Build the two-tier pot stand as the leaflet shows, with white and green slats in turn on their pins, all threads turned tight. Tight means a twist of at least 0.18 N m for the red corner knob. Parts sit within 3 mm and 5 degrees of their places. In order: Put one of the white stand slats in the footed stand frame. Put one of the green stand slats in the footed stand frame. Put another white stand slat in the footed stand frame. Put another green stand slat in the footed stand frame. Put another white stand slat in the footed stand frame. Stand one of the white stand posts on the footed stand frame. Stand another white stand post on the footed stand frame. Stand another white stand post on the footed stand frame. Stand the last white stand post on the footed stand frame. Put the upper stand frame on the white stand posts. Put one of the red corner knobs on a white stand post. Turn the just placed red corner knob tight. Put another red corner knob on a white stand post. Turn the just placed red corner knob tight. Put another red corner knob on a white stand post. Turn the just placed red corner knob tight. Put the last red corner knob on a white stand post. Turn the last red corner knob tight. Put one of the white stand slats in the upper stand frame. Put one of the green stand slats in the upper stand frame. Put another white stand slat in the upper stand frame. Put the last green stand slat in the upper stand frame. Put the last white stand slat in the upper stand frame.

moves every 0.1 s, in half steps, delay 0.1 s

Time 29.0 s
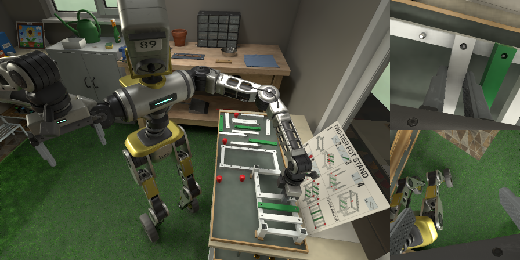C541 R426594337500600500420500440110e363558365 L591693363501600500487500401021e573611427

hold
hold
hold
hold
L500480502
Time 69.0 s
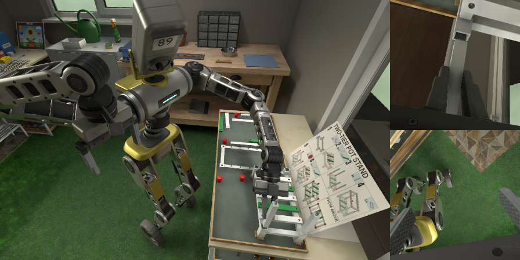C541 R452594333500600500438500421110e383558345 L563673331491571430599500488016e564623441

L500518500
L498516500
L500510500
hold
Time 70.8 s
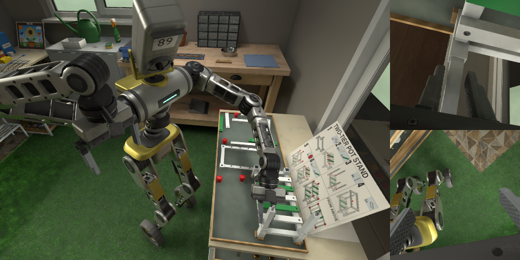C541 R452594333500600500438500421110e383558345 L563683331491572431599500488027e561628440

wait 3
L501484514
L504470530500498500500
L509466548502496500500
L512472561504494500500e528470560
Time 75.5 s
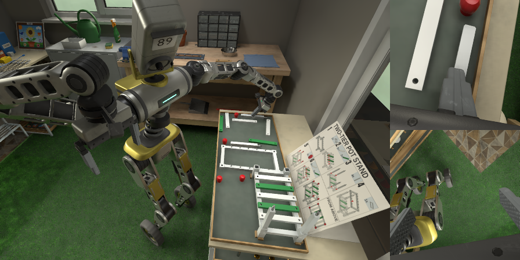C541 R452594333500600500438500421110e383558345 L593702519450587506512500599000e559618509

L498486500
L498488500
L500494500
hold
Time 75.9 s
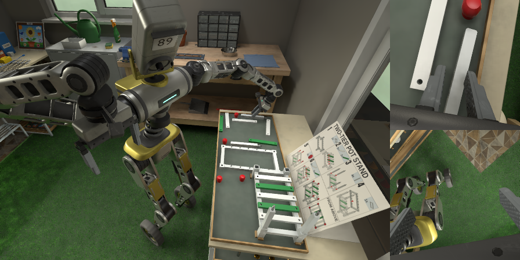C541 R452594333500600500438500421110e383558345 L593700518450587507512500599026e558616511

hold
hold
hold
L504510508500506500500
L507520514500510500500
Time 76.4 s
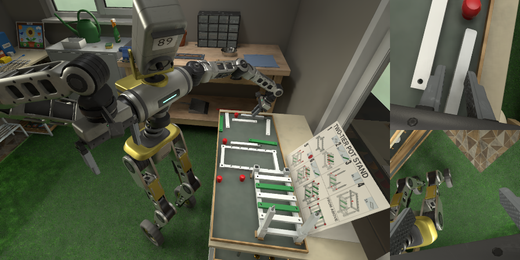C541 R452594333500600500438500421110e383558345 L593700518450587507513500599026e558616511

L503528510500508500500
L496528504
L496518502
hold
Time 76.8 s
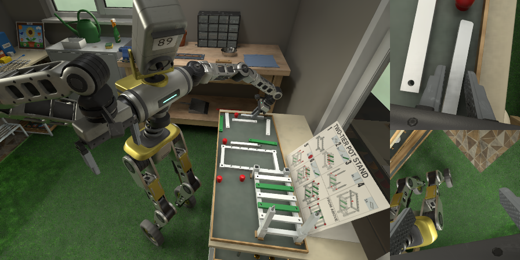C541 R452594333500600500438500421110e383558345 L593706520451586509518500598026e559620508

hold
hold
L500500500500500500474
hold
hold
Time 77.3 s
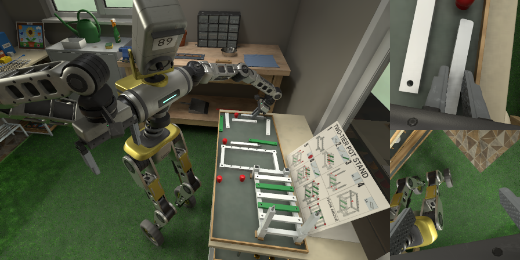C541 R452594333500600500438500421110e383558345 L593706520451587509518500598016e559621508

hold
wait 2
L500482500
L500462494500502498500
L504452468497510490500
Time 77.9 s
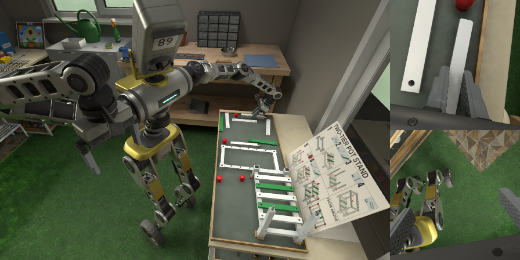C541 R452594333500600500438500421110e383558345 L593703520451587509518500598016e559620508

L510452437495518482500
L516454409492528472500
L519458393488536465500
L519462381482542461500
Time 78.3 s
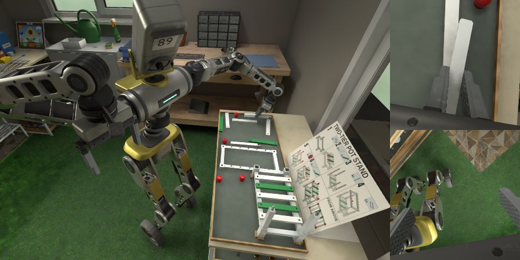C541 R452594333500600500438500421110e383558345 L596693505468594512534499594016e554610518

L520464377475546459500
L522466374469550458500
L520466371463554456500
L518466369459556458500
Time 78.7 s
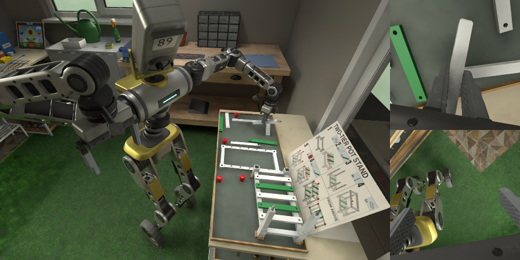C541 R452594333500600500438500421110e383558345 L601686479501600499565500576016e549606524

L516464367454556463500
L512466365450556469500
L510466365448556473500
L508466365447554479500
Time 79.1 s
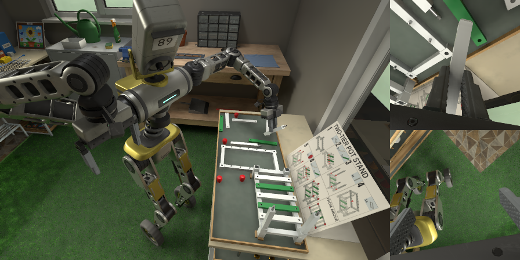C541 R452594333500600500438500421110e383558345 L603678450519590460590501543016e548606524

L508466365447552485500e541512457
L506468367451548491500e548518441
L506468369455542493500e552526429
L504474372460536498500e549542417
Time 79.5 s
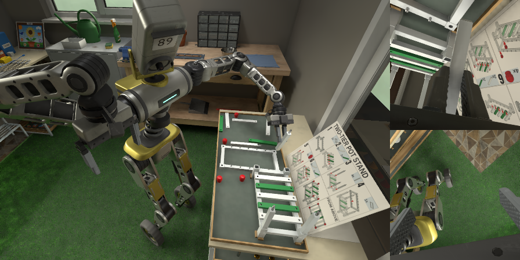C541 R452594333500600500438500421110e383558345 L605671421505567426600501507016e556609515

L504478377466530500500e541554413
L502492406478520501500e526550428
L502502436e515538449
L502504468
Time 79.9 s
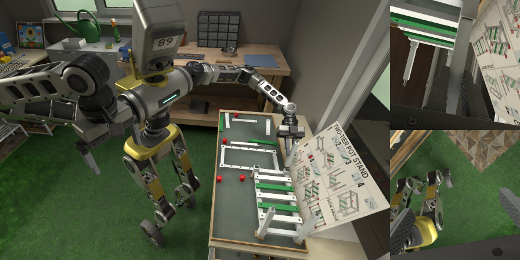C541 R452594333500600500438500421110e383558345 L605667398489550414599500487016e565619498

hold
L502500500498500500500
hold
hold
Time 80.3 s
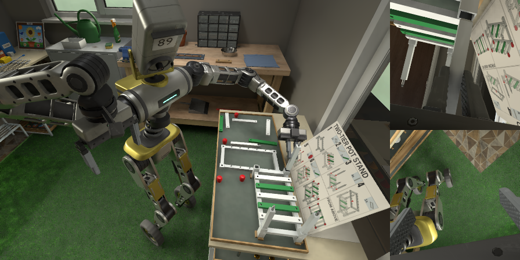C541 R452594333500600500438500421110e383558345 L606668395489550414599500487016e565621495

L498506500
L498514502
L500518502
L500516500
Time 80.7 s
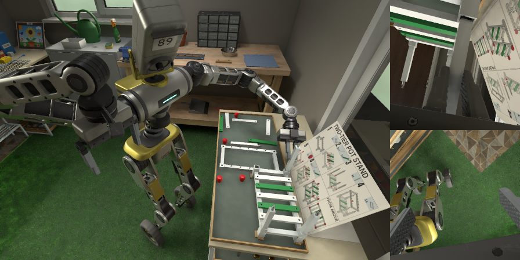C541 R452594333500600500438500421110e383558345 L605670395489550414599500487016e565622495

L500510500
L500502500
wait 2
L500510500
L500520500
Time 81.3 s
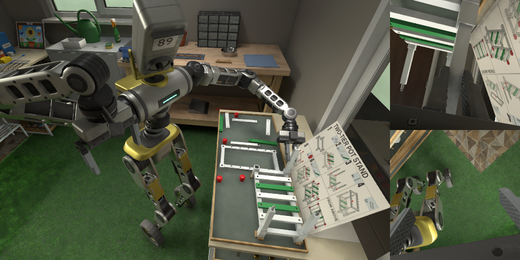C541 R452594333500600500438500421110e383558345 L605672395489550414599500487016e565623494

L500524500
L500522500e496520494
L498514500
hold
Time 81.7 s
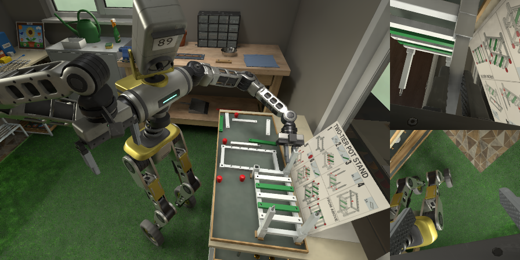C541 R452594333500600500438500421110e383558345 L605676395489550414599500487016e565626493

L500502500
hold
L500502500502500500511
hold
hold
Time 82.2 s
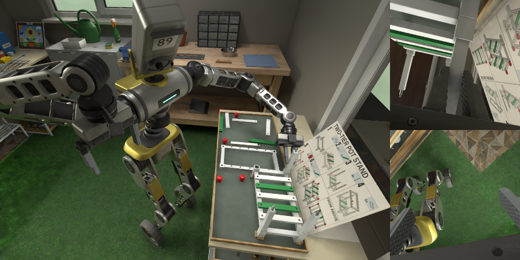C541 R452594333500600500438500421110e383558345 L605677395489550414599500487018e564627493

hold
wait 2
L503490516
L504482532
L501478544500504500500
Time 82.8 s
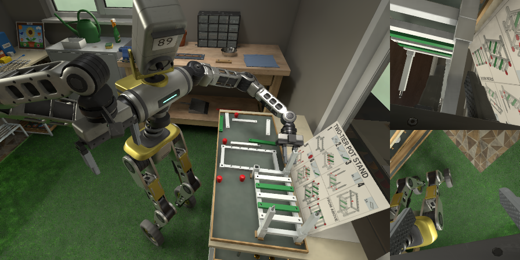C541 R452594333500600500438500421110e383558345 L605676396489550414599500487027e564626494

L493480553502512500500
L470494570506534500500
L443512586508558498505
L430526593510574495500
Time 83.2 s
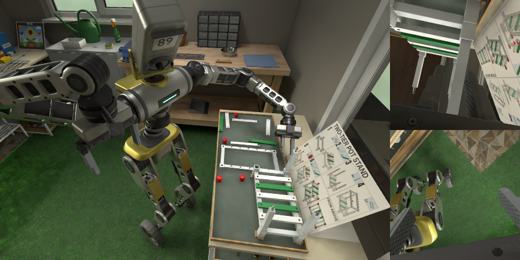C541 R452594333500600500438500421110e383558345 L603673408479552417597500476027e563623500

L427534591512584493500e512498473
L429536585511588491500
L431536584511588489494
L431542584509588487500
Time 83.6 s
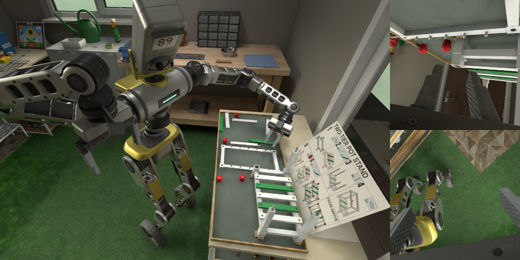C541 R452594333500600500438500421110e383558345 L588679428441560445567499426032e564623497

L433544584507588488500
L433550584505584488500
L435554580501572490500e493498518
L450548559500548494500
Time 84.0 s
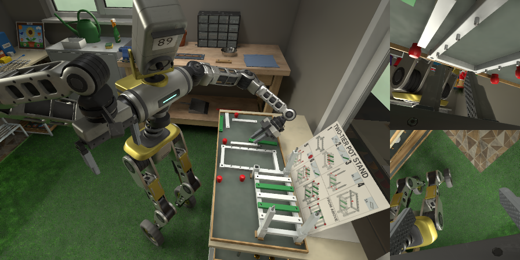C541 R452594333500600500438500421110e383558345 L574689446427568492511500401026e564624496

L468536534500524496500
L483520515
L494508504
hold
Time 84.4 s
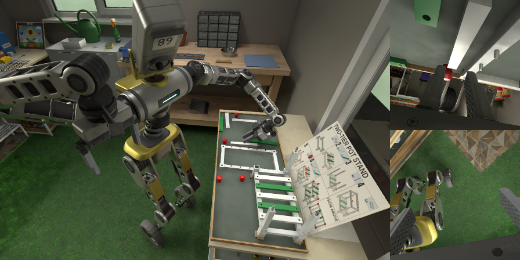C541 R452594333500600500438500421110e383558345 L566697455430571509487500401026e563625499

hold
L492518500
L484536501
L482542501
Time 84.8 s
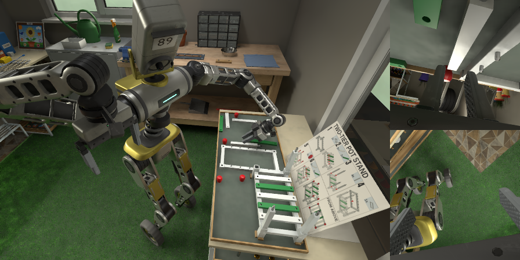C541 R452594333500600500438500421110e383558345 L565698455430571508488500401026e563625499

L484536501
L490522501
hold
hold
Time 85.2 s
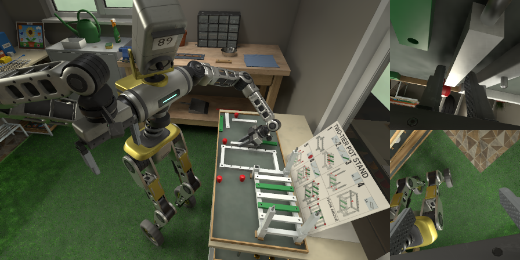C541 R452594333500600500438500421110e383558345 L562705455429570509488500401026e562628498

hold
L502500500500500500474
hold
L500500500
hold
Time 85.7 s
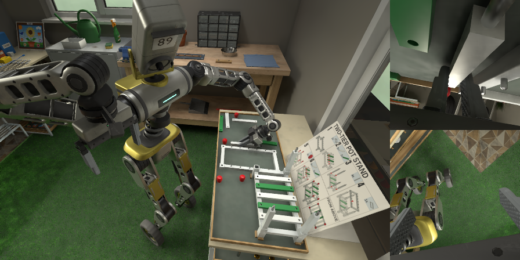C541 R452594333500600500438500421110e383558345 L562706455430570509488500401016e562628498

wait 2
L500480500
L500460496500500494500
L505440480499500476500
L510428459495500456500
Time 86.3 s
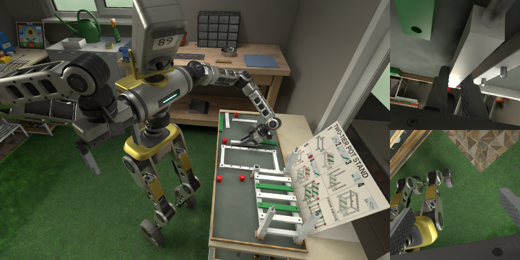C541 R452594333500600500438500421110e383558345 L562702455431572508488500401016e562626500

L514428433492500434500
L517438413491502418500
L520446405488502411500e511480487
L522452402488500411500e522494463
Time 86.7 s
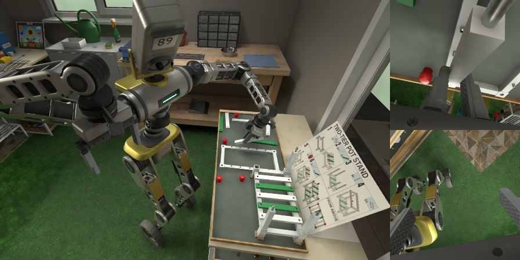C541 R452594333500600500438500421110e383558345 L565687442471595505487501401016e561617506

L522456400488500411500e532508430
L522456394488500411500
L519458387487500415500
L515464385487500425500
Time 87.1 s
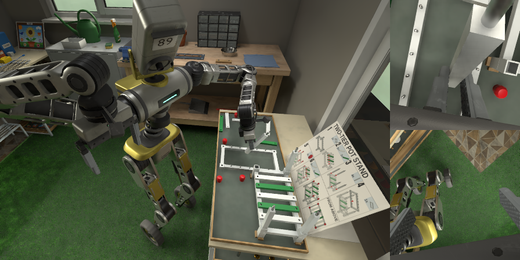C541 R452594333500600500438500421110e383558345 L569677420536593497487501401016e567619492

L508482409493500448500
L504502442496500474500
L502508474
L502504492500500498500
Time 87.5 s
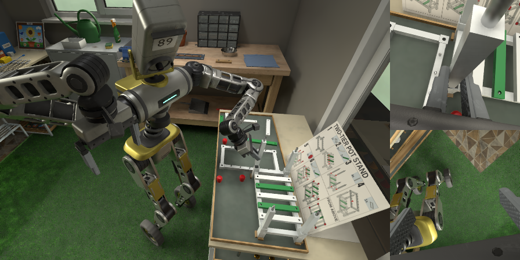C541 R452594333500600500438500421110e383558345 L571673401569572491487500401016e569625468

hold
hold
hold
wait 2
L498500502
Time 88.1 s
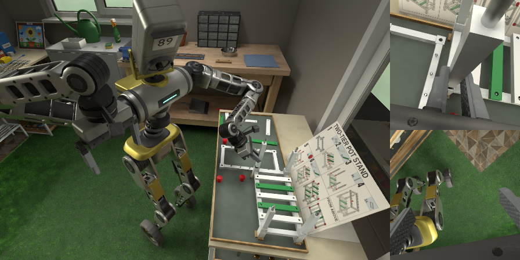C541 R452594333500600500438500421110e383558345 L571674400570571491487500401016e569625467

hold
hold
hold
L500508500
L500516500
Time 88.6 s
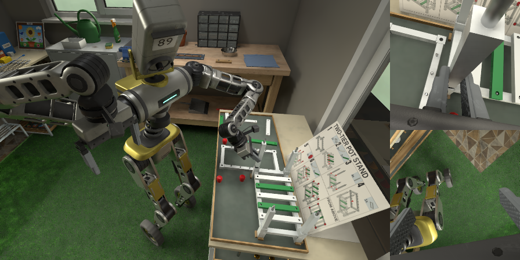C541 R452594333500600500438500421110e383558345 L571674400570571491487500401016e569625467

L500518500
L500514500
L500510500
hold
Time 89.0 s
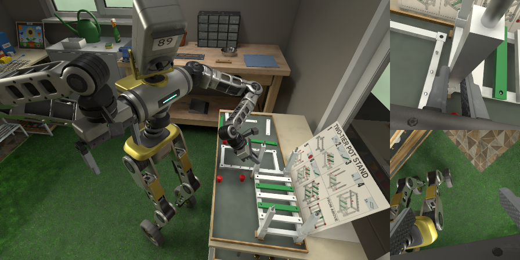C541 R452594333500600500438500421110e383558345 L571677400570571491487500401016e568627467

hold
hold
L500510500
L500520500
L500524500
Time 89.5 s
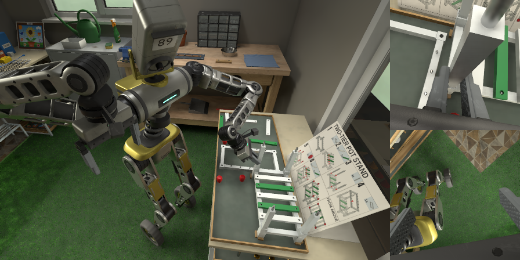C541 R452594333500600500438500421110e383558345 L571679400570571491487500401016e568627467

L500520500
L500514500
hold
hold
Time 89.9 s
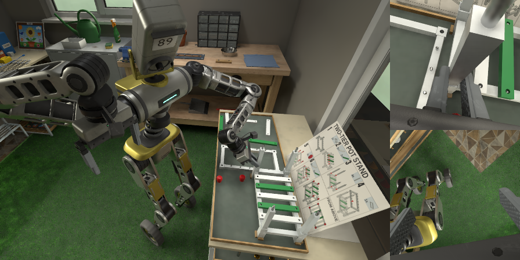C541 R452594333500600500438500421110e383558345 L571682400570571491487500401016e567629467

hold
L500504500500502500511
hold
hold
hold
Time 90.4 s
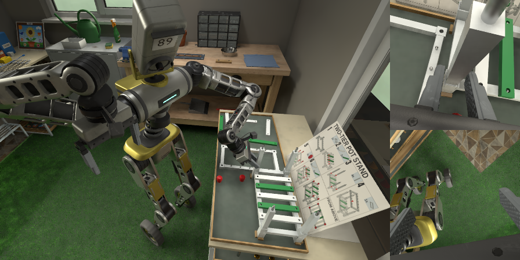C541 R452594333500600500438500421110e383558345 L571683400570571491487500401027e567629467

hold
hold
L488486503
L474474506
L466468508500500504500
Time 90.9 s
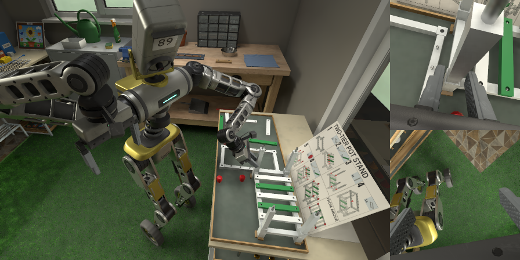C541 R452594333500600500438500421110e383558345 L570681400570571490487500401027e567629467

L469472518501500510500
L483494551504500526500
L499522586507500546540
L510546604510500562540
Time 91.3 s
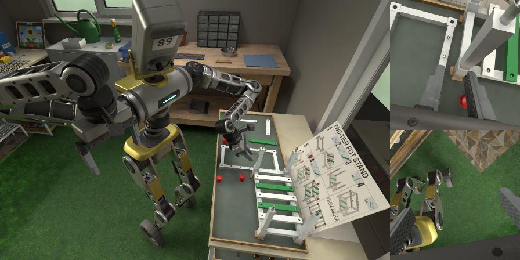C541 R452594333500600500438500421110e383558345 L564678408559580492486500401027e568627471

L516558601510502571540
L521566583510502569531
L524570561508500560500
L515558521504500540500
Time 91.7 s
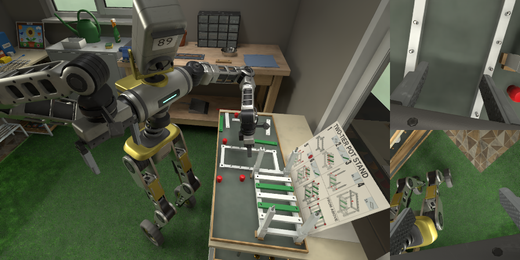C541 R452594333500600500438500421110e383558345 L568691428514599499485501401082e564621498

L505538488501500520500
L499518482
hold
L500500500500500500500
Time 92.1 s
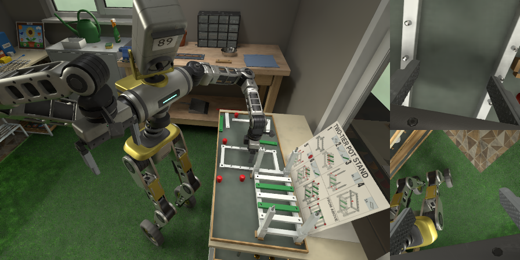C541 R452594333500600500438500421110e383558345 L570698427500600500485500401088e564623497

hold
hold
hold
hold
L502518500
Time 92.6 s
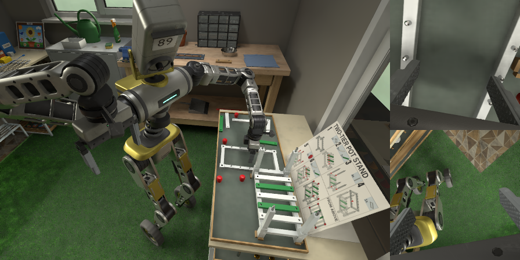C541 R452594333500600500438500421110e383558345 L570698427500600500485500401088e564623496

L502538500
L500546500
L498540500
L498524500
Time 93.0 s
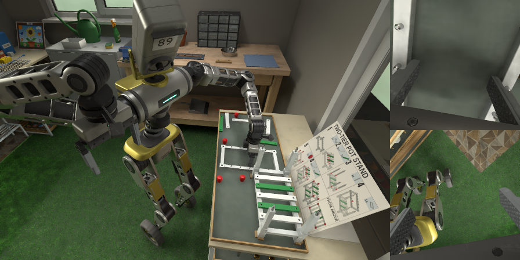C541 R452594333500600500438500421110e383558345 L570705427500600500485500401088e564625495

hold
hold
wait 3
L500498498
hold
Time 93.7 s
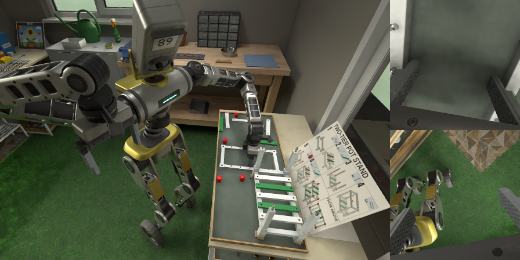C541 R452594333500600500438500421110e383558345 L570707427500600500485500401088e564627495

hold
hold
L500498500500500500522
hold
hold
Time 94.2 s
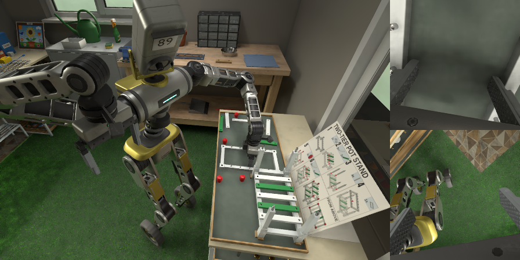C541 R452594333500600500438500421110e383558345 L570707427500600500485500401102e564627494

hold
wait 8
L500480500
L500458504e503476510
L503434514
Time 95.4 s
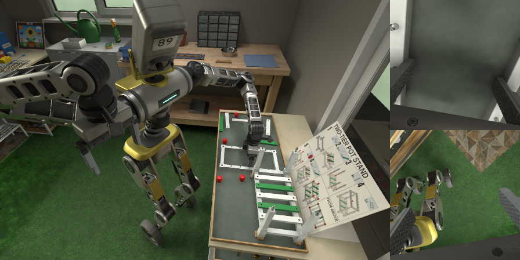C541 R452594333500600500438500421110e383558345 L570706427499600500485500401102e564626495

L504424526
L504418530
L504416526
L503416520
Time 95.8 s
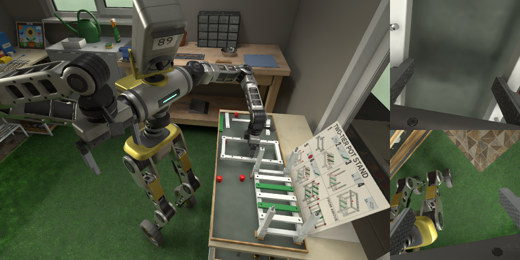C541 R452594333500600500438500421110e383558345 L570691432500600500485500401102e563618502

L505414514
L506414506
L508414498500498500500
L509416485500488500500
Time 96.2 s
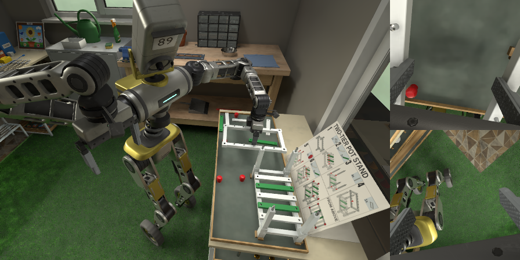C541 R452594333500600500438500421110e383558345 L571673435500600500485500401102e562612506

L510418475500478500500
L512422463500470500500e522480461
L513428453500462500500
L512438441500456500500
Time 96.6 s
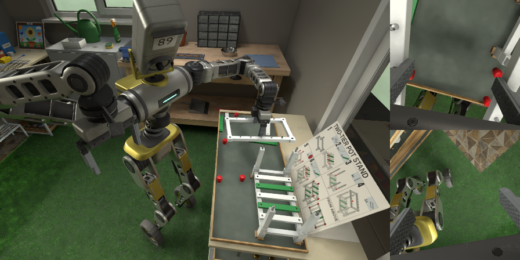C541 R452594333500600500438500421110e383558345 L574656430499600500500500400102e565609502

L512446433500454498500
L514454429500452498500
L513460425500448500500
L513468421500446500500
